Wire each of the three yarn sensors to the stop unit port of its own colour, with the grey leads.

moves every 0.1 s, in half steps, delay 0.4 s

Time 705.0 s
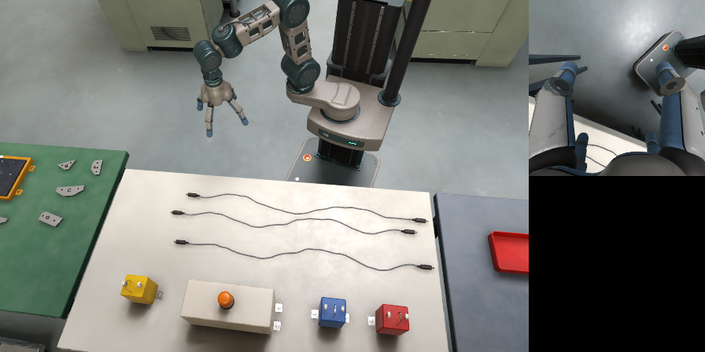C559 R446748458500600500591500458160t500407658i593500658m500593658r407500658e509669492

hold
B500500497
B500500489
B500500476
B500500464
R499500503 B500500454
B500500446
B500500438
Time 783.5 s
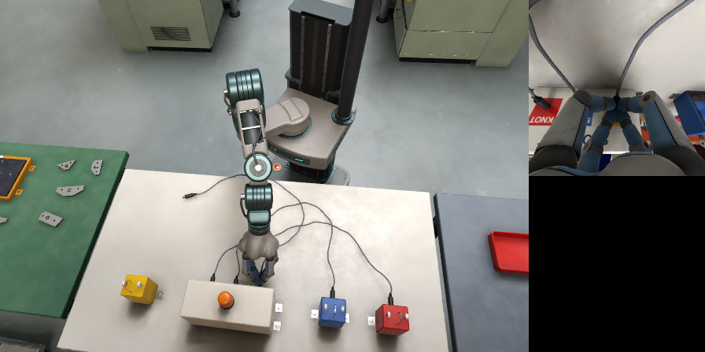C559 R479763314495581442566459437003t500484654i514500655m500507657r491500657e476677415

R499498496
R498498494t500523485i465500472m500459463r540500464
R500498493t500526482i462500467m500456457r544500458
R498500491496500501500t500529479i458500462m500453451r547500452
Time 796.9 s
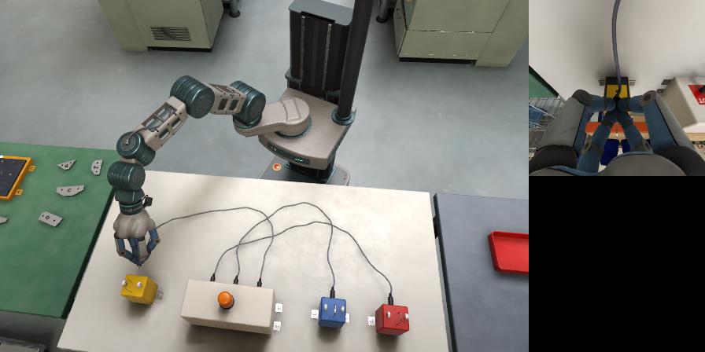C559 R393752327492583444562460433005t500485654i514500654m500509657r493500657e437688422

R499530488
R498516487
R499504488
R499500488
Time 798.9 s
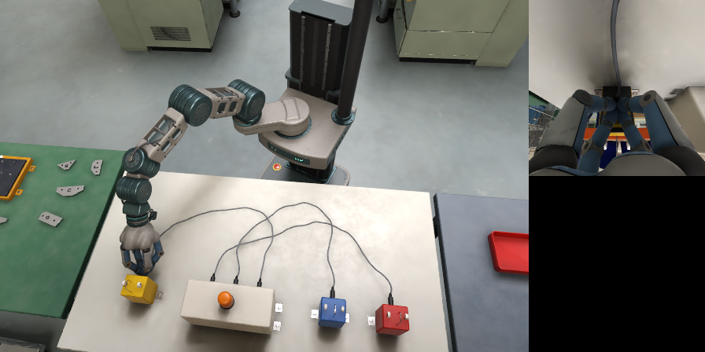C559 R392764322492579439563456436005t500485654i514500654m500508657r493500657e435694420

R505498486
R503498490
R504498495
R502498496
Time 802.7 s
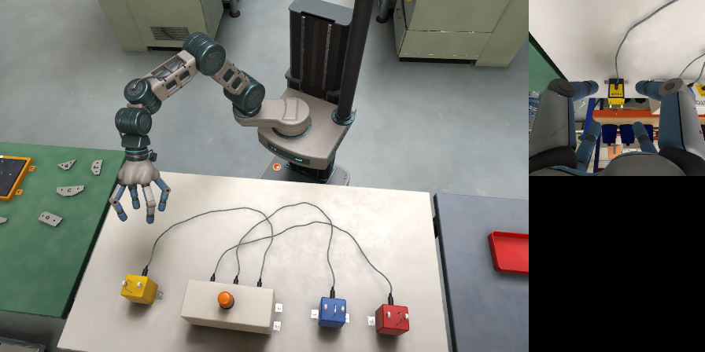C559 R397733356492578438564456437089t500446658i554500657m500554657r446500657e446675451

hold
hold
hold
hold
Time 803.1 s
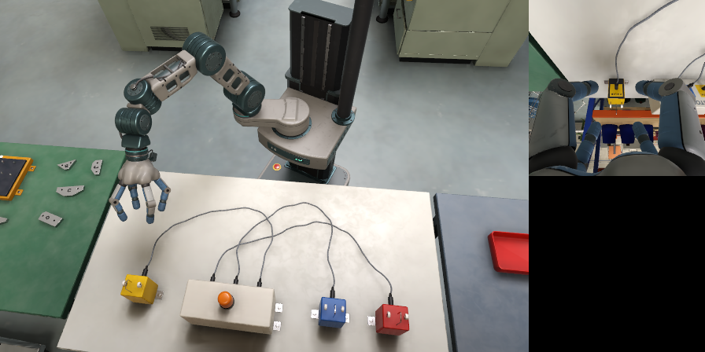C559 R397733356492578438564456437089t500446658i554500657m500554657r446500657e446675451

done
